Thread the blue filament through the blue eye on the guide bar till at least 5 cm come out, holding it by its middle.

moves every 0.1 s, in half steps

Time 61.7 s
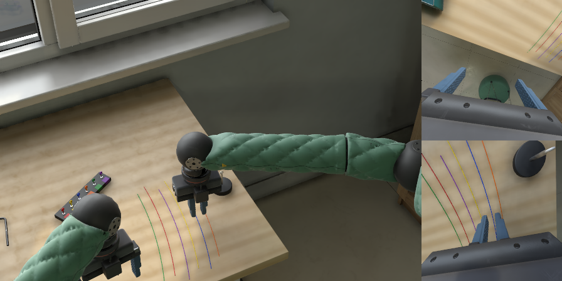C544 R486837532500600500595500530016e612774511 L443798452500600500585500553110e387759341

R499524498
R502510499
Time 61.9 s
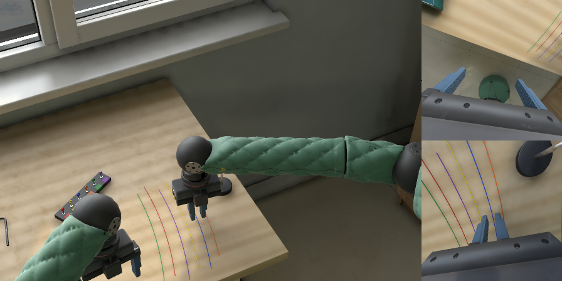C544 R486840532500600500595500530016e611776511 L443798452500600500585500553110e387759341

R502502499
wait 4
R504496499
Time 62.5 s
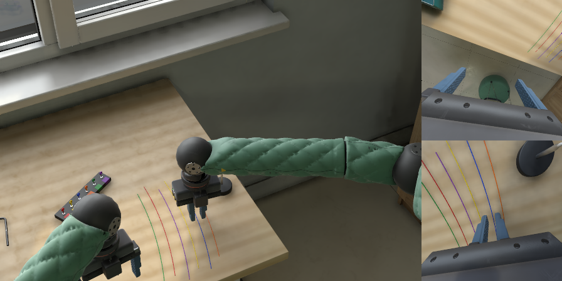C544 R486840532500600500595500530016e611776511 L443798452500600500585500553110e387759341

R506494498
hold
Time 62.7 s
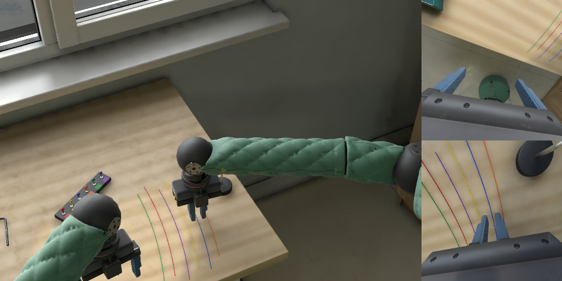C544 R486840532500600500595500530016e611776511 L443798453500600500585500553110e387759341

R504494499
hold
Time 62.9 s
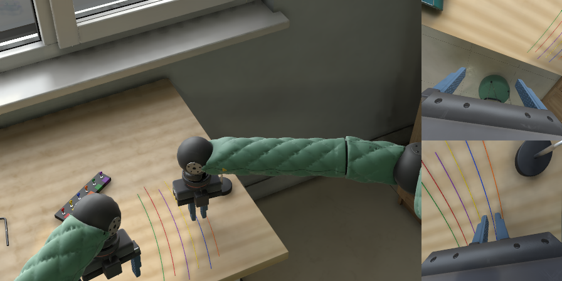C544 R487839532500600500595500530016e612776511 L443798453500600500585500553110e387759341

hold
R502504499
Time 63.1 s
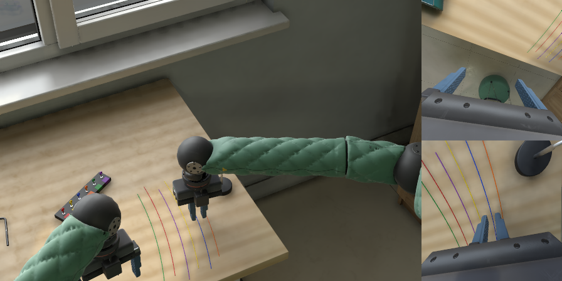C544 R487839532500600500595500530016e612776511 L443798452500600500585500553110e387759341

R503512501
R503518501
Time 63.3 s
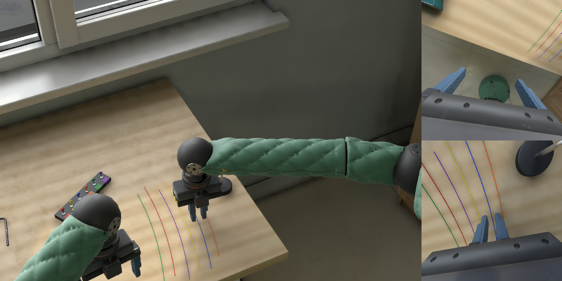C544 R487840532500600500595500530016e612777511 L443798452500600500585500553110e387759341

R502518499
R501514497
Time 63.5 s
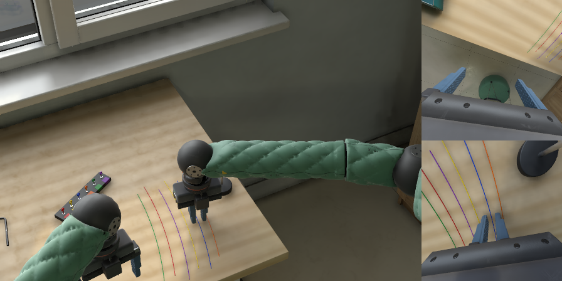C544 R487843532500600500595500530016e611778511 L443798453500600500585500553110e387759341

R502510499
R502504499500502500500
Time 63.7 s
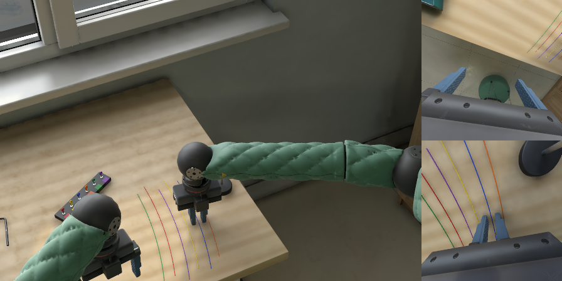C544 R486844532500600500595500530016e611778511 L443798453500600500585500553110e387759341

hold
hold
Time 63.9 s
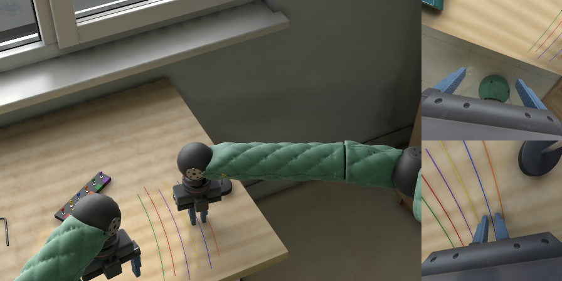C544 R486844532500600500596500530016e611778511 L443798452500600500585500553110e387759341

R504500499500500500484
hold
hold
